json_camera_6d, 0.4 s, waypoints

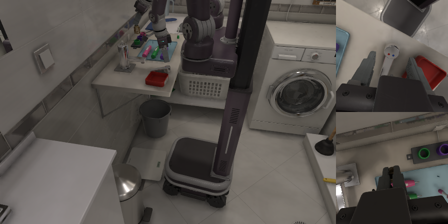R -191 -536 1394, -48 63 62, 21 -60 77, 9. L -11 -297 1265, 19 77 61, 9 60 -79, 63. Base. Camera 1491, 1 -79 -62
{"right": {"position": [-0.191, -0.536, 1.394], "rotation": [-0.855, -0.494, -0.156, 0.207, -0.602, 0.771], "gripper": 0.009}, "left": {"position": [-0.011, -0.297, 1.265], "rotation": [0.977, -0.210, -0.046, 0.092, 0.602, -0.793], "gripper": 0.063}, "base": [0.000, 0.000, 0.000]}

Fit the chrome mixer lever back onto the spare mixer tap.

{"right": {"position": [-0.191, -0.536, 1.394], "rotation": [-0.855, -0.494, -0.157, 0.207, -0.603, 0.770], "gripper": 0.000}, "left": {"position": [-0.005, -0.287, 1.271], "rotation": [0.979, -0.137, -0.152, -0.037, 0.612, -0.790], "gripper": 0.063}, "base": [0.000, 0.000, 0.000]}
